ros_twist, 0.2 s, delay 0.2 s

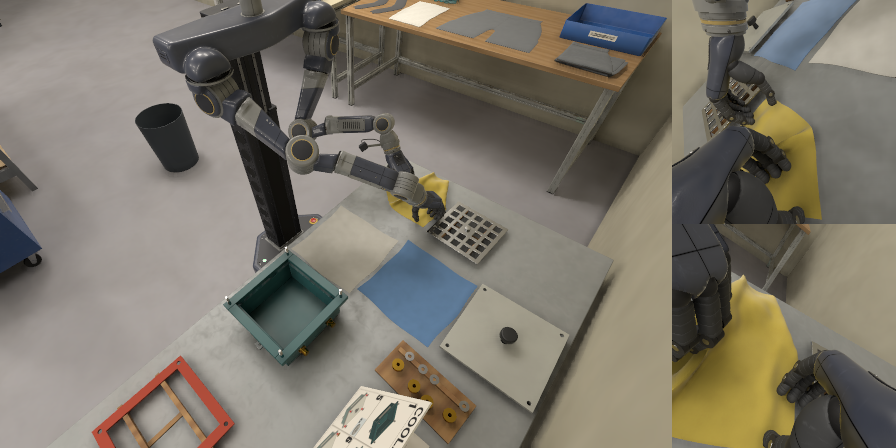R 618 116 15, 0 0 -100, 30 95 1, 39, tips 15 20 124, 21 74 125, 4 74 125, -13 75 122, -28 76 109. L 467 160 15, 1 0 -100, -95 31 -1, 40, tips 14 -20 124, 21 -74 125, 4 -74 125, -13 -75 122, -28 -77 109. Base. Camera 976 -631 916, -47 44 -76, 73 68 -5

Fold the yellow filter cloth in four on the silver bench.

right_twist: {linear: {x: 0.002, y: 0.000, z: -0.005}, angular: {x: 0.00, y: 0.00, z: 0.00}}
right_gripper: {position: 0.040}
right_thumb: {thumb_x: 0.000, thumb_y: 0.000, thumb_z: 0.000}
right_index: {index_x: 0.000, index_y: 0.000, index_z: 0.000}
right_middle: {middle_x: 0.000, middle_y: 0.000, middle_z: 0.000}
right_ring: {ring_x: 0.000, ring_y: 0.000, ring_z: 0.000}
right_little: {little_x: 0.000, little_y: 0.000, little_z: 0.000}
left_twist: {linear: {x: 0.000, y: -0.002, z: 0.010}, angular: {x: 0.00, y: 0.00, z: 0.00}}
left_gripper: {position: 0.040}
left_thumb: {thumb_x: 0.000, thumb_y: 0.000, thumb_z: 0.000}
left_index: {index_x: 0.000, index_y: 0.000, index_z: 0.000}
left_middle: {middle_x: 0.000, middle_y: 0.000, middle_z: 0.000}
left_ring: {ring_x: 0.000, ring_y: 0.000, ring_z: 0.000}
left_little: {little_x: 0.000, little_y: 0.000, little_z: 0.000}
cmd_vel: {linear: {x: 0.000, y: 0.000}, angular: {z: 0.00}}
